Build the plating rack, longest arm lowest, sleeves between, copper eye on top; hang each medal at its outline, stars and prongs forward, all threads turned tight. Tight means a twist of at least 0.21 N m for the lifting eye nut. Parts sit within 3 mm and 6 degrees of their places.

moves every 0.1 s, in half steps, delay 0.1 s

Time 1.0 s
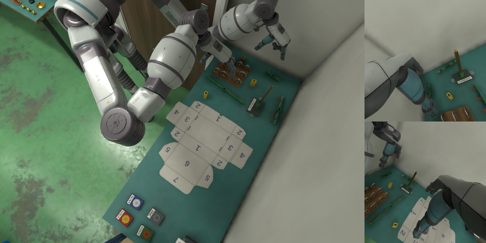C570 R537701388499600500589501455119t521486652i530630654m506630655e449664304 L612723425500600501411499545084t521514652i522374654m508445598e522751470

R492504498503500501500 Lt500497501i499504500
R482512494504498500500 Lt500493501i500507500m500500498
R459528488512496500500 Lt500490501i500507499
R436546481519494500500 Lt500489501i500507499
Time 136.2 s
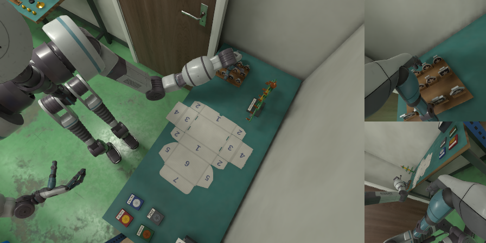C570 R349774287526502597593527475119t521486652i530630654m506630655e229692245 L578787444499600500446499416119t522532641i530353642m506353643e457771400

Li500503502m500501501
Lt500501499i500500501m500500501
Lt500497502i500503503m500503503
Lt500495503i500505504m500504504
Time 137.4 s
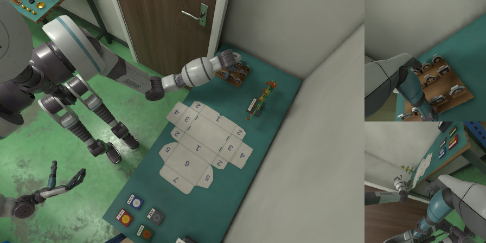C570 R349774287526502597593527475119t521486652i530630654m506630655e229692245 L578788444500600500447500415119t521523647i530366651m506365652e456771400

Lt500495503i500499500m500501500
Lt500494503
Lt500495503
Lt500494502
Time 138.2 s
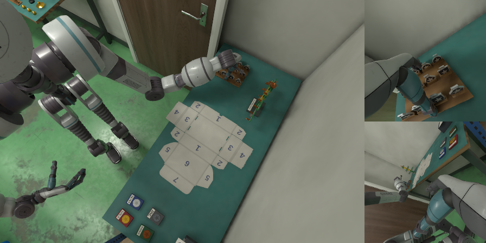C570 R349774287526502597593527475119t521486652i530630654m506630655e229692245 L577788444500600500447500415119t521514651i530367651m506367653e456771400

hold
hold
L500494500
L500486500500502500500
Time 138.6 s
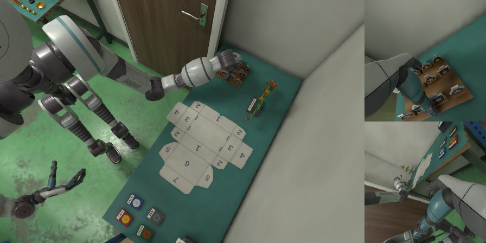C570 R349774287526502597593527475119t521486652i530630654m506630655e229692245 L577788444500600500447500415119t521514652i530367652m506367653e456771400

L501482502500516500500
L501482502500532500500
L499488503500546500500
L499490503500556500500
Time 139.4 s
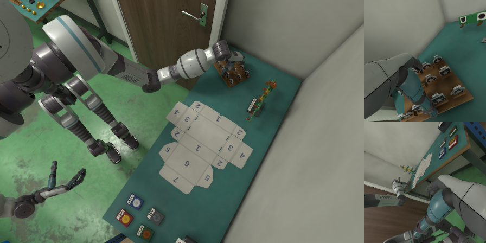C570 R349774287526502597593527475119t521486652i530630654m506630655e229692245 L578785444499600501411500455119t521514652i530368652m506367653e449772415

L499498503496544498500
L499504503498526497500
L500510500499512498500
L499514498t500482504i499510503m500508501
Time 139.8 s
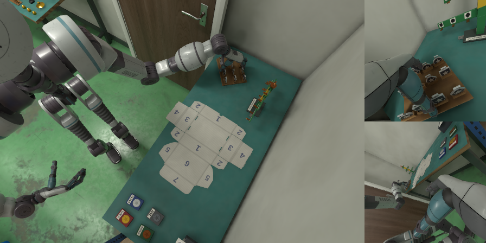C570 R349774287526502597593527475119t521486652i530630654m506630655e229692246 L578786445500600500401500486119t521514652i530368652m506367653e447770425

Lt500494501i500503501m500502500
Lt500501500i501500500m500499500
Li500500499
Lt500501499i500500499m500499499
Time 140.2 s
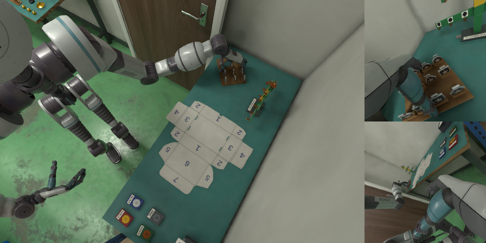C570 R349774287526502597593527475119t521486652i530630654m506630655e229692246 L578787445500600500401500487119t521515651i530366651m506366653e446770425

Lt500501499i500499499m500499499
Lt500503498i500497498m500497497
Lt500508495i500493496m500494496
Lt498510494i500490493m500491494
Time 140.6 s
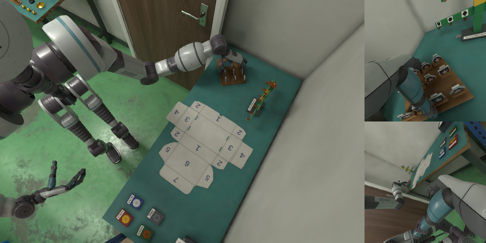C570 R349774287526502597593527475119t521486652i530630654m506630655e229692246 L578788445500600500401500487119t521517650i530365650m506365652e446771425

Lt503510494i500491494m500492495
Lt501506496i500495497m500495496
Lt499503498i500499500
Lt498501499
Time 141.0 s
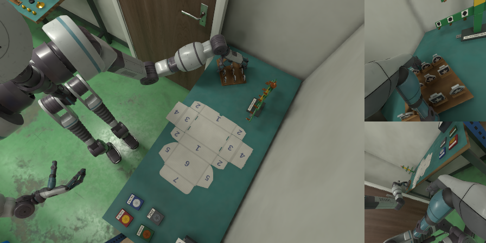C570 R349774287526502597593527475119t521486652i530630654m506630655e229692246 L578788445500600500401500487119t523528643i530355643m506355646e446771425

hold
hold
L500486500500494500500
L500470500500488500500
L502446499500478500500
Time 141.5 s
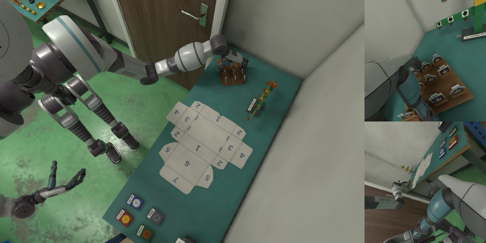C570 R349774287526502597593527475119t521486652i530630654m506630655e229692245 L578787445500600500401500486119t521529643i530355644m506355645e446771425

L500434500500472500500
L500438500500476500500
L500458500501482502500
L501480502
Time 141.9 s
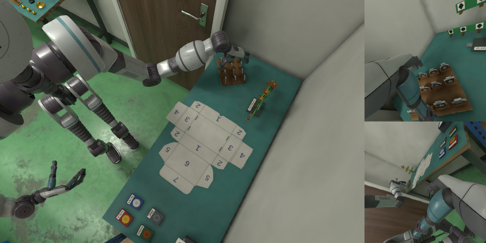C570 R349774287526502597593527475119t521486652i530630654m506630655e229692246 L578775445501600500405501469119t521529643i530355644m506355645e450770422

L502494499
hold
hold
hold
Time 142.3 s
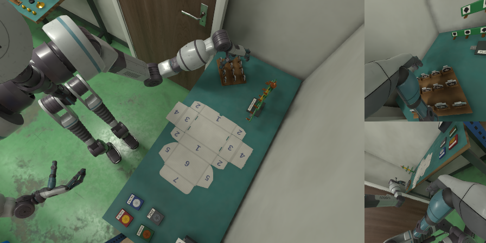C570 R349774287526502597593527475119t521486652i530630654m506630655e229692246 L578772445500600500406500465119t521529643i530355644m506355645e452769421

Lt500499501i498502502m500509502
Lt501495504i495507505m500536500
Lt501489507i493512507m501577477
Lt502487508i494513507m502577452
Lt501489506m503547454
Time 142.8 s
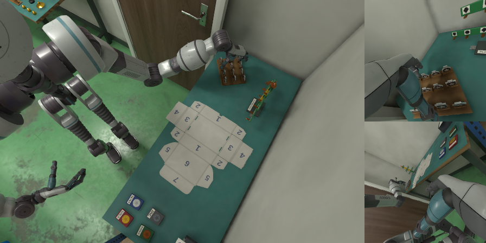C570 R349774287526502597593527475119t521486652i530630654m506630655e229692245 L578772445500600500406500466112t522522648i524363650m506415635e452769421

Lt500494503i498505502m502516471
Lt499497501m501504490
Lm500502495
L498500501499498498500t499498501i500502501
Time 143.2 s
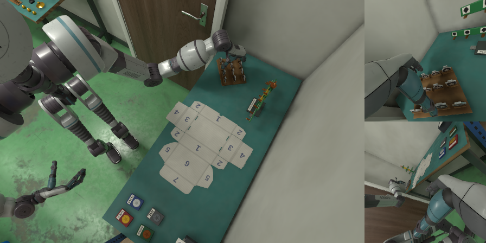C570 R349774287526502597593527475119t521486652i530630654m506630655e229692245 L578772445500600500406500466086t522514652i522370653m509445595e452769421

L493496500498492497500t500495501i500505501
L485494495496486493500t500492501i500508502
L477490493494478487500t500490501i500509501
L471490492495474484500t500489500i500507499
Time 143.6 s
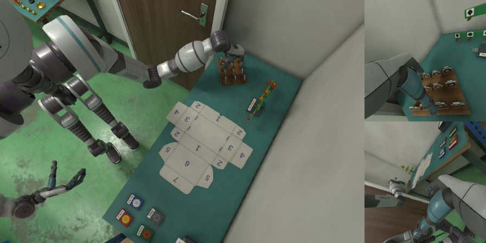C570 R349774287526502597593527475119t521486652i530630654m506630655e229692245 L576771444504600498409503459075t522508653i522381656m508445593e451770419

L470488493494472483500i500505498
L470490493494470483500t500496499
L470492493492470484500t499498498i499504499
L472492494492472484500t499494500i499506500
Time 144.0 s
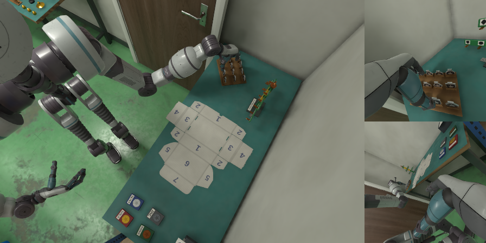C570 R349774287526502597593527475119t521486652i530630654m506630655e229692245 L570769442518598495421512440061t522498654i522388654m508445593e443776409

L472494494492472484500t500491500i500509496
L472498494492472484500t500491498i501511490
L474500495492472484500t501490492i502510485
L475502497491472485500t502489485i503509485
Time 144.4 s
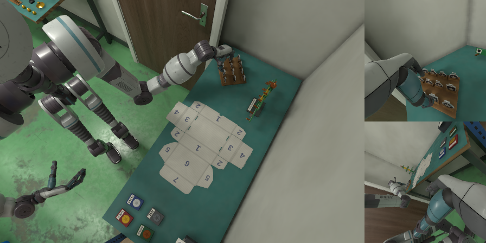C570 R349774287526502597593527475119t521486652i530630654m506630655e229692245 L565768441531595494437516424044t522488652i522401648m508445593e437780397

L473504498489474483500t502490482i502509490
L473506498489474483500t502493487i502509496
L475508501489474483500t500493494i501510499
L477508505489474483500t500491498i501510500
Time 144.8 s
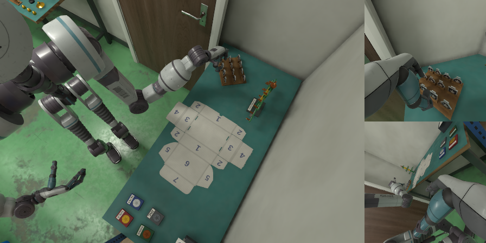C570 R349774287526502597593527475119t521486652i530630654m506630655e229692245 L559768441544589494455516412026t524476634i525413635m508445593e431782384

L478510507489474483500t500491500i501505500
L479512511488472481500i500505500
L479512515488472481500t500494500i500503500
L479514520489474483500t500501500i500501500e477500474
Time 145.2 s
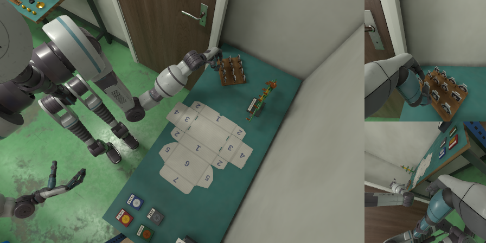C570 R349774287526502597593527475119t521486652i530630654m506630655e229692246 L555770443559581497477512403011t524465634i526422635m508446593e426781368

L481514523491474482500t500498498i501506498m500500498e471506502
L482518528491474482500t500501500i500501500m501500500e468508513
L483518534491474482500t500496500m500500501e473508514
L484518536491472482500t500499500i500499500m500500501e477506516
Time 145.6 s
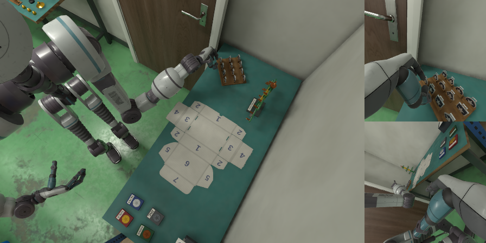C570 R349774287526502597593527475119t521486652i530630654m506630655e229692246 L552773448568574502495508400009t524465633i527425635m509446592e421782369

L484518536491472482500t501495498i501504498m500500497e479506515
L484518536491474482500t500499500i500499500m500500499e483504515
L488514531493478485500i500499500e489504512
L490510522494482490500t499500501i499497501m500500502e495502508
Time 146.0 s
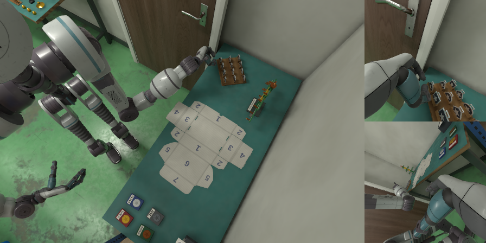C570 R349774287526502597593527475119t521486652i530630654m506630655e229692245 L549776457576564512516500401006t524462633i527424634m509446592e416784373

L496506512497490495500t500499501
hold
hold
hold
hold
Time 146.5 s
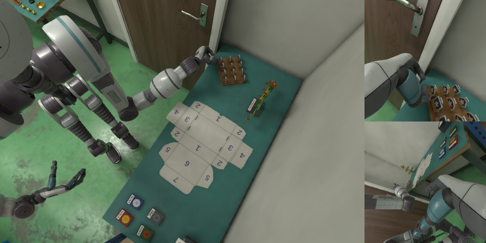C570 R349774287526502597593527475119t521486652i530630654m506630655e229692245 L548777459577562515521498402006t524461634i526423635m509446593e415784373

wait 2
Le504496488
Le516492464
Le526486446
Le529484440
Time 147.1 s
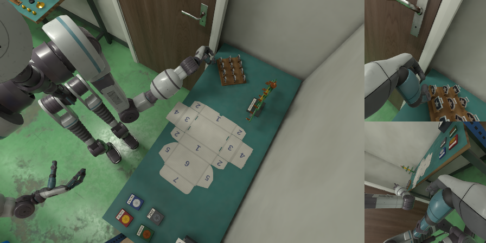C570 R349774287526502597593527475119t521486652i530630654m506630655e229692246 L548777459577562515520498402006t524461634i526423635m509446593e417783370

Le531480441
L500500500e522486456
Le511492479
hold
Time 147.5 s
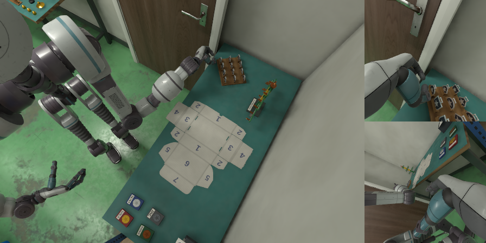C570 R349774287526502597593527475119t521486652i530630654m506630655e229692246 L548777459577562515520498402006t524461634i526423635m509446593e423780359

hold
L510504501502500499500e500504512
L520510502504500500500e500508526
L534518505506500501500e500510542
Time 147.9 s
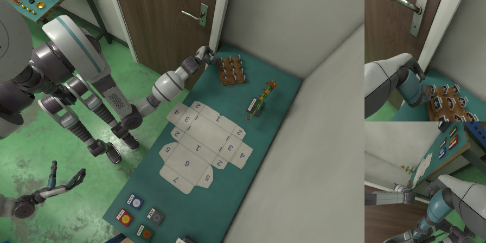C570 R349774287526502597593527475119t521486652i530630654m506630655e229692246 L549777459577562515521499402006t524461634i526423635m509446593e423780359

L539520506507502500500e500512554
L539518506e500512557
L531518504503500501500e506506541
L525508503
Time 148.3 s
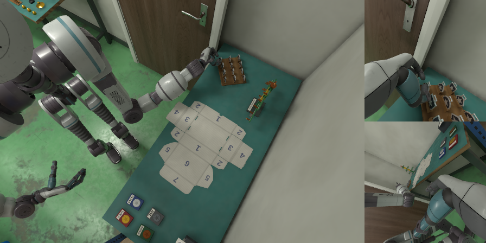C570 R349774287526502597593527475119t521486652i530630654m506630655e229692245 L557781460577561518520503402006t524461634i526423635m509446593e423782369

L519508500
L510504501
hold
hold
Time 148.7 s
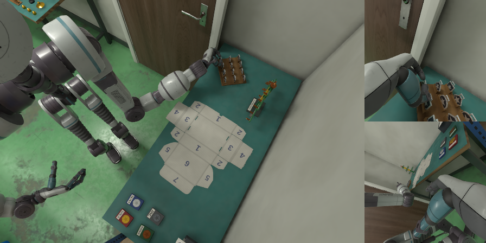C570 R349774287526502597593527475119t521486652i530630654m506630655e229692246 L560783461577562518520503402006t524461634i526423635m509446593e425782371

Lt500496500i500503501
Lt500495500i501504501
Li501505500
Lt500496500i501506500
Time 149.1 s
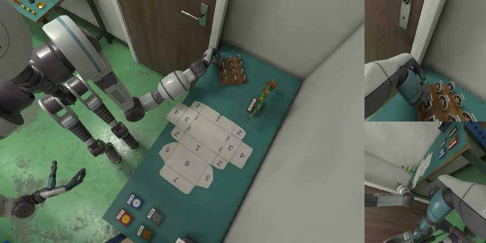C570 R349774287526502597593527475119t521486652i530630654m506630655e229692246 L560783461577562518520503402001t524457634i527426636m509446593e425782371

Lt500501500i500503500
Lt500500498i500502498m500500499
Lt500497497i500503497m500500496
Lt501495497i501504497
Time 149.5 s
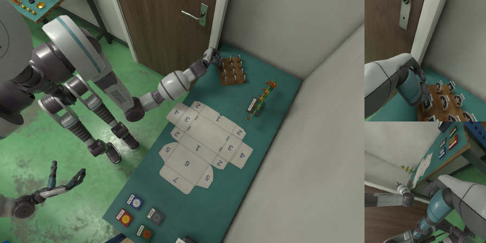C570 R349774287526502597593527475119t521486652i530630654m506630655e229692246 L560783461577562518520503402000t524458633i527428635m509446592e425782371

Lm500500496
Lt501494498i501505498m500500496
Lm500500496
Lm500500496
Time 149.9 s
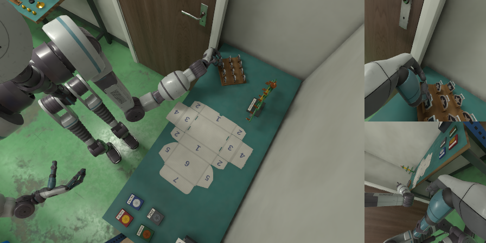C570 R349774287526502597593527475119t521486652i530630654m506630655e229692246 L560783461577562518520503402000t524457633i527428635m509445587e425782371

Lm500500496
L500494500
L500484500m500500496
L504466500501500497500
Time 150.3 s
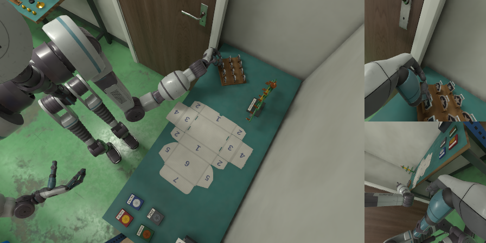C570 R349774287526502597593527475119t521486652i530630654m506630655e229692246 L560782461577562518520503402000t524457633i527428636m509445582e425782371

L507448500
L521432503501500490500m500499498
L540424508501502478500e532492510
L556420510502504468500e535494518
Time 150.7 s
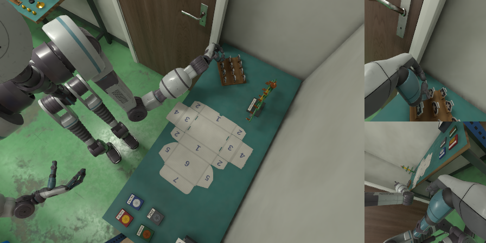C570 R349774287526502597593527475119t521486652i530630654m506630655e229692246 L564770461580557518520503402000t524457633i527428636m509445579e429781371

L560418510504506465500e534494521
L557422500509514466500e516500537
L544430487514528470500
L529448475517540478500
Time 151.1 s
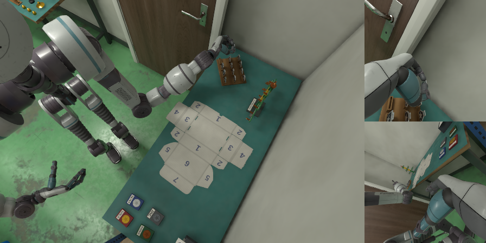C570 R349774287526502597593527475119t521486652i530630654m506630655e229692245 L577752462592536513513503401000t525457633i527428636m509444578e436780377

L516464464521548485500
L520484452522548493500e432508655
L537506442517544504500
L560524437510536513500
